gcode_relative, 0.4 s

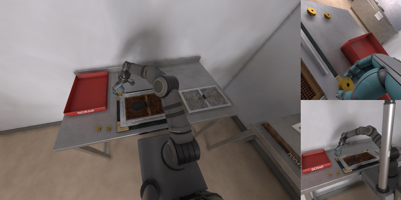R 514 270 56, 0 -1 -100, -21 98 -1, 21, tips 13 22 104, 20 55 105, 5 55 105. Base. Head -12 54. Camera 12 145 630, 57 -12 -81, -20 -98 0

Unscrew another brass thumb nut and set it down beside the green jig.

G91 G1 X-68.0 Y44.0 Z5.3 A0.0 B0.2 C0.2 S6.1
